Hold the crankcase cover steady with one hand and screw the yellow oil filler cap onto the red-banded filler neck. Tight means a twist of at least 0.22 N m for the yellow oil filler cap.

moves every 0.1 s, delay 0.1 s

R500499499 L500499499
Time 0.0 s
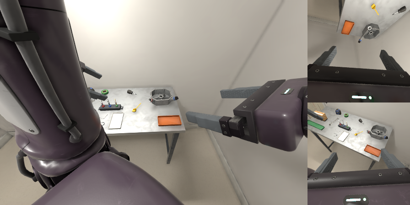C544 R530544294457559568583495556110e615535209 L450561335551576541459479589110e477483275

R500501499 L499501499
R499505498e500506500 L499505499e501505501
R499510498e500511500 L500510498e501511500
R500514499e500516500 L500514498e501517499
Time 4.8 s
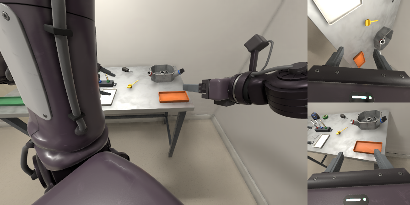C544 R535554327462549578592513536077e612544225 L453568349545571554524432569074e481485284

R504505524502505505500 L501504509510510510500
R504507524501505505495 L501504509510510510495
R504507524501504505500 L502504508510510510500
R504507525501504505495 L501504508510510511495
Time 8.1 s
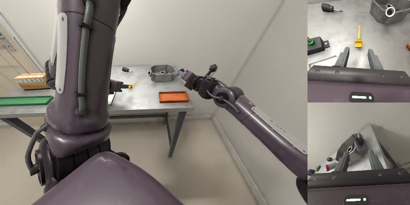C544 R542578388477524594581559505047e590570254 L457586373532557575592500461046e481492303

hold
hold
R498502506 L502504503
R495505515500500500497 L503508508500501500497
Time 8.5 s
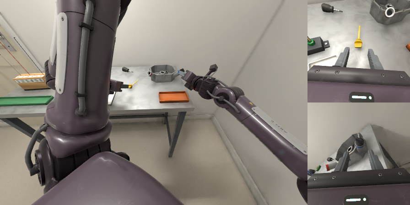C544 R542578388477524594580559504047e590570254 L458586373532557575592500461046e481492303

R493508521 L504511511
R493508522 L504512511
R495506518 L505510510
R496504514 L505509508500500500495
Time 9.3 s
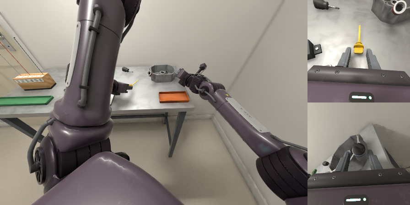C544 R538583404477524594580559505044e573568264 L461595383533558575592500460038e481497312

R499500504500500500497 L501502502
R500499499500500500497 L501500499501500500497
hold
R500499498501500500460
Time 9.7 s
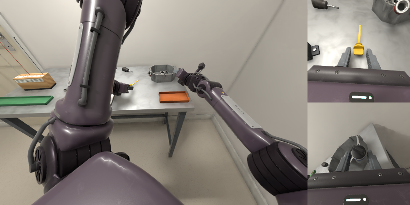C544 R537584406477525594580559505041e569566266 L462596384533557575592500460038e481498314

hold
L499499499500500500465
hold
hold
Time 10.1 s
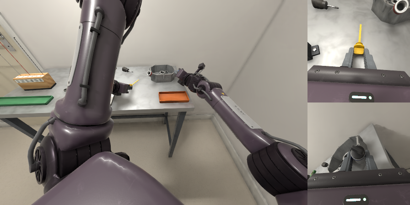C544 R537584406477524594580559505029e569567266 L462596384533557575592500460024e481498314

hold
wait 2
L500489499
L500478499
L501466498497501500500e514489473
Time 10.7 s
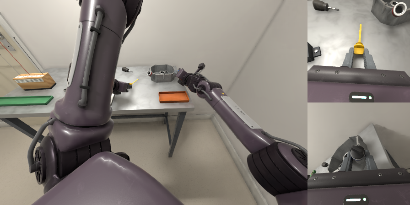C544 R537584406477524594580559505029e569567266 L462593384533557575592500460023e482497312

L501457497494501500500e516488465
L504454495489502501500e518490465
L508456494485503501500e515493471
L511458492482502501500e509495477
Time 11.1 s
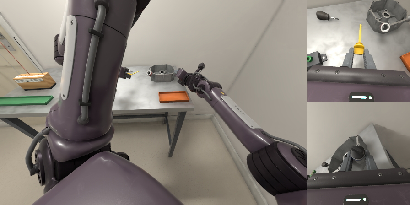C544 R537584407477524594580559505029e568567266 L463575383534566567591495458023e488492298

L513461491482502501500
L516466491482503501500
R500499498500500500500 L518471491481503501500
L517479492482502502500e484495502
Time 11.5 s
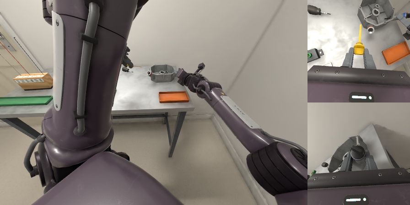C544 R537584407477524594580559505029e568567266 L469559379535583544590485458023e490490290

L515487494483501502500e475493504
L513496497485501502500e475495511
L509502499487502501500e478497515
L507505499491501501500e482499514
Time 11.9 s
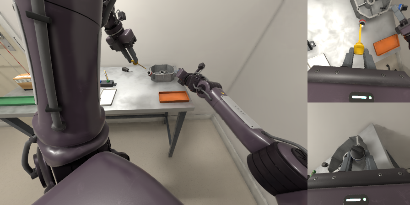C544 R537584406477524594580559505029e568567266 L476554378532592521589478461023e482487291

L504505499494500501500e487500510
L502502499
hold
hold
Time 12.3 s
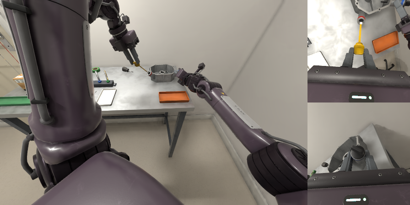C544 R537584406477524594580559505029e569567266 L477556378531594514589476463023e476486294

L503504503
L507509507
L510514511500501500500
L512517513
L513520514
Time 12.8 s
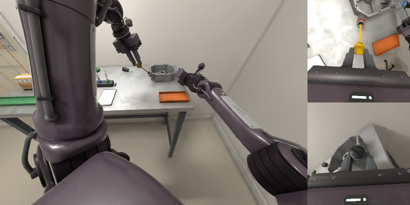C544 R537584406477524594580559505029e568567266 L480560382531594514589476462023e477488297

L514521515
L513519514
L511517512
L508511509
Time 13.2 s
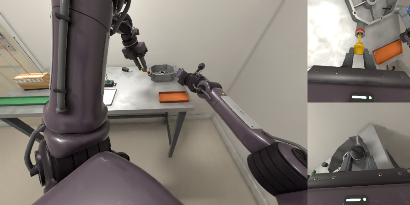C544 R537584406477524594580559505029e569567266 L486570388531594513589476462023e480492304

L505507505
L504505503
L504504503
hold
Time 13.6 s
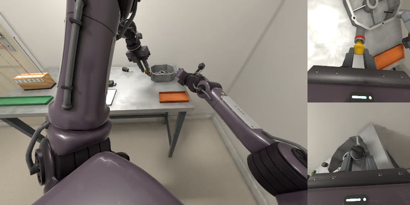C544 R537584406477524594580559505029e569567266 L488574392531594514589476462023e482494308

hold
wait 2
L500499498500500500513
hold
hold
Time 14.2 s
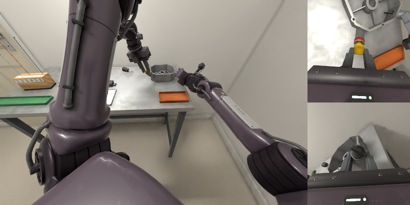C544 R537584406477524594580559505029e568567266 L489575393532594514589476462023e482495309

L500499499
hold
hold
hold
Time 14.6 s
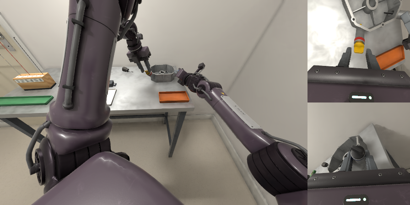C544 R537584406477524594580559505029e568567266 L489575393532594514589476462036e482495309

L500499499503498498500
L500500499507496496500
L501499500511495494500
L501499500513495493500
L501499501513495493500
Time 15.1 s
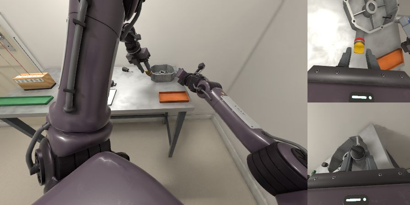C544 R537584406477524594580559505029e568567266 L489575393536590524590474464036e485493305

L501500501513494493500
L501500500513494492500e503497490
L500500500513494493500
L500499500510496495500
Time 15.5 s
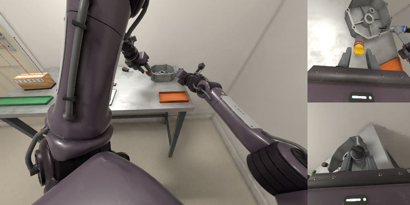C544 R537584407477524594580559505029e568566266 L490576394543579545589471466036e487492299

L501499499505495494497
L500499499493483486500e500500502
L500499499482471477500e500500503
L500499499478465473500
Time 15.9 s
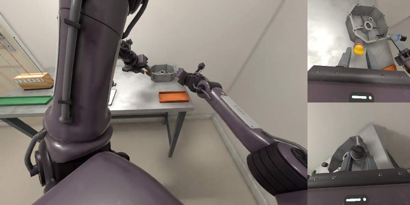C544 R537584406477524594580559505029e568567266 L490576394545571555589460479036e488491297

L500499498477464472500e499501502
L500498498477465472500e502502503
L501499499477465473500e503503503
L500499499477464472500e500501502
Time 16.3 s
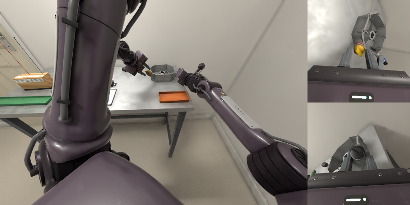C544 R537584406477524594580559505029e568567266 L490576394545571555559430541033e487491297

L500499499479466474500e503502503
L500498499487480484500
L500499498495494495500
L500499498499499499500
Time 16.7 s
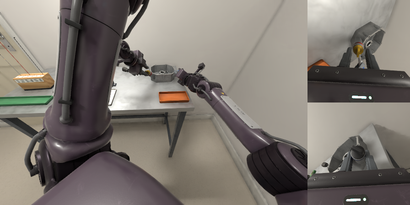C544 R537584406477524594580559505029e568567266 L490576394545571555508436576033e488491297

hold
L500499499501500500467
hold
hold
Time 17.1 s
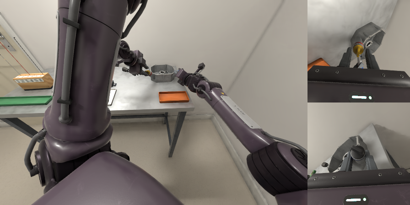C544 R537584406477524594580559505029e568567266 L490576394545571555506436577033e487491297

hold
hold
hold
hold
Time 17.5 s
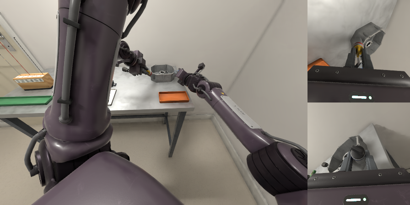C544 R537584406477524594580559505029e568567266 L490576394545570555506436577008e487491297

hold
L500498499501502502500
L500498499510515512500
L500499499519528522500
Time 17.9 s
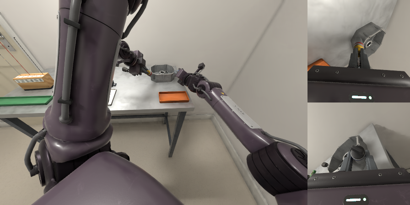C544 R537584406477524594580559505029e568567266 L490576394545571554508436576004e488491297

L501499499522534527500
L501499499523535528500
L500499499523535527500
L500499499523535527500
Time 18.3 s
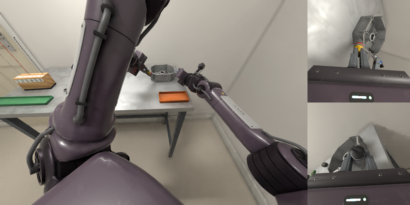C544 R537584406477524594580559505029e568567266 L490576394545571554563432537004e494495299

L500499499524535528500
L500499499524535528500
L500499499523535527500e508509506
L500499499523535527500e501503503
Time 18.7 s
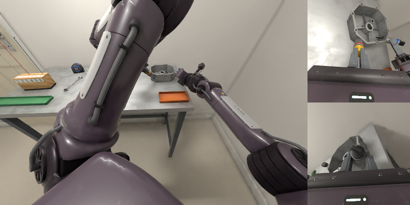C544 R537584406477524594580559505029e568567266 L490576394545571554589464474004e499499301

L500499499524535528500e499501502
L500499499524536528500
L500499499524536527500e499501503
L500499500523535527500e497499502
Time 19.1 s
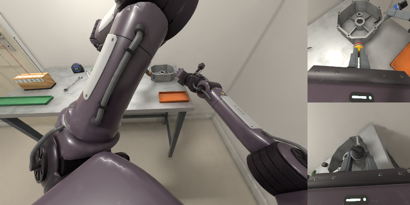C544 R537584406477524594580559505029e568567266 L490576394545571554564517425004e501500302

L500499500523535527500e498499502
L500499499522533525530e497499502
L500499499515522517500
L500499499505507506500
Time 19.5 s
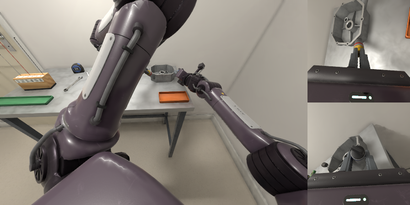C544 R537584406477524594581559504029e568567266 L490576394545571554505559419004e499499301

L500499499493488490500
L500499498483472478500
L500499498478466473500e488491497
L500498499477465472500
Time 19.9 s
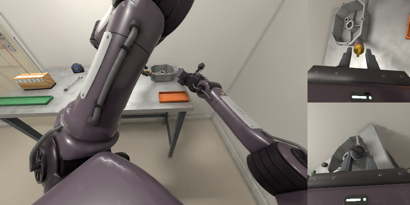C544 R537584406477524594581559505029e568567266 L490576394545571555522551417034e499498301

L500498499477464472500
L500499498477464472500
L500499498478465473500e486492498
L500499499478465473500
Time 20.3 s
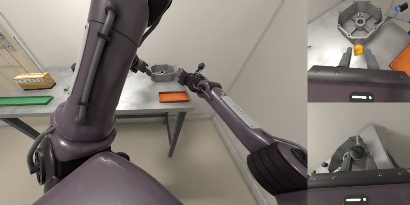C544 R537584406477524594581559505029e568567266 L490576394545571554577501436034e493494299

L500499499477464472500
L500499499477464472500e493497500
L500499498477465473500e498500501
L500499498478465473500e502502502
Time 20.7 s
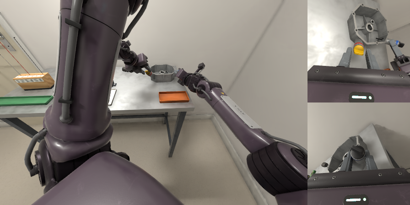C544 R537584406477524594580559505029e568567266 L490576395545571555587451492034e488491297

L500498499478465473500e501501503
L500499499477465472500
L500499499477465472500e499501503
L500499498479467474466
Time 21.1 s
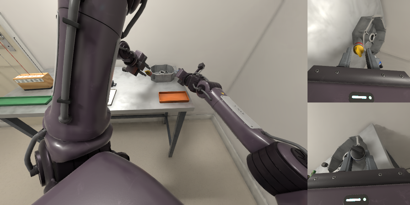C544 R537584406477524594580559505029e568567266 L490576394545571554548429552034e486491297

L501499499486478483500e501501502
L500498499494490493500
L500499499498497498500
hold
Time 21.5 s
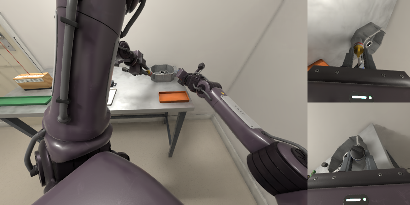C544 R537584406477524594580559505029e568567266 L490576394545571555507436577016e487491297

hold
hold
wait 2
L500499499510515512500
L500499499520531524500
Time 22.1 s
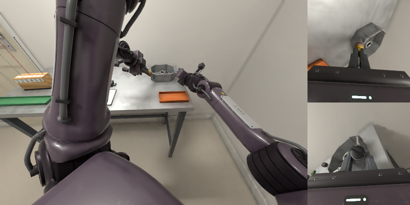C544 R537584406477524594581559505029e568567266 L490576394545571555506437577004e487491297

L500499499523535528500
L500499499523535528500
L500499499523535528500
L500499499523535528500
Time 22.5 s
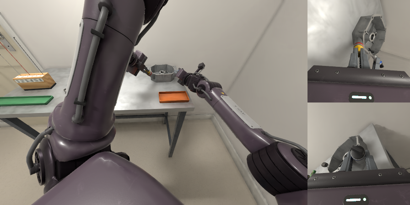C544 R537584406477524594581559505029e568567266 L490576394545571554563432536004e493494299

L500499499523535528500
L500499499523535528500
L500499499523535528500e510509505
L500499499523535528500e506506504
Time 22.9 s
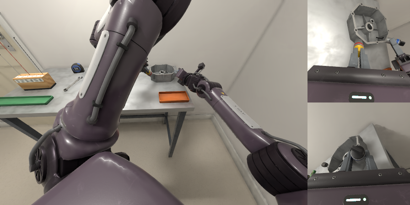C544 R537584406477524594581559505029e568567266 L490576394545571554589458481004e499499301

L500499499523535528500e500501501
L500499499524535527500
L500499499524535527500e501502502
L500499499524535528500e499500501
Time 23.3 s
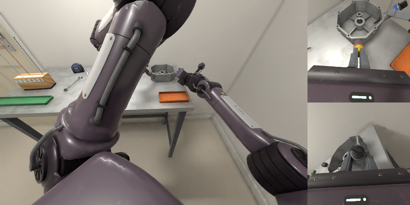C544 R537584406477524594581559505029e568566266 L490576394545571554564516425004e500500302

L500499499523535527500e501501502
L500499499522533526530e498499501
L500498499515522517500
L500498499505507505500
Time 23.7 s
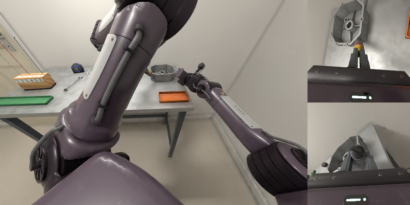C544 R537584406477524594581559505029e568567266 L490576394545571554504559419004e500499301

L500499499493487490500
L500499499482472478500
L500499498478466473500e488491497
L500499498478464473500
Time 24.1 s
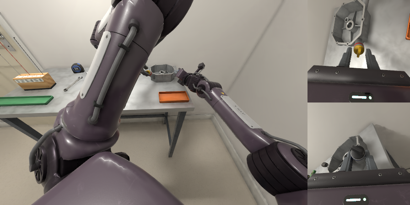C544 R537584406477524594581559505029e568567266 L490576395545571554522550416034e498498301

L500498499477464473500
L500499499477465472500
L500500498478465472500e485491498
L499499498478464473500
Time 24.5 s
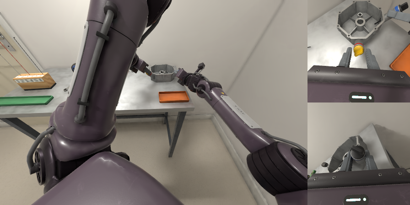C544 R537584406477524594581559505029e568566266 L490576395545571554576501435034e493494299

L500498498477465473500
L501499499477465472500e495499502
L500499499478464473500
L500499499478465473500e499500502
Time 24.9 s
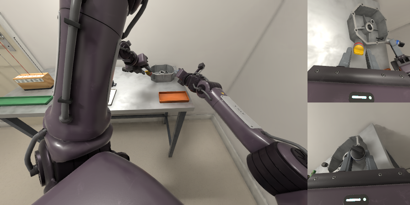C544 R537584407477524594581559505029e568567266 L490576395545571554587451491034e488491298

L500498498477465472500e499501504
L499499499477465472500e502502504
L500499499478464472500e501502503
L500499499479467474466e500501502
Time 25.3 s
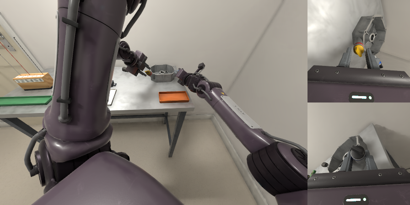C544 R537584406477524594581559505029e568567266 L490576395545571554548429552034e487491297

L501498498486479483500
L500499499495493495500
L500499499508512510500
L500499499518528522500
